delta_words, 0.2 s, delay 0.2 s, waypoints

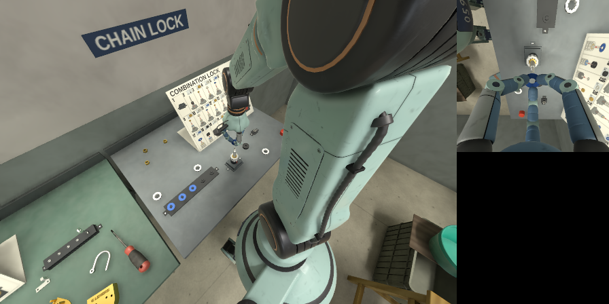R 27 489 406, 0 100 -1, -28 1 96, 16, tips 0 -15 146, 13 8 147, -14 9 147. Base. Camera 672, 0 82 58, 100 0 0

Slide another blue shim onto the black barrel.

R down 25 close 14t500510495i486492492m514491492 B500500500
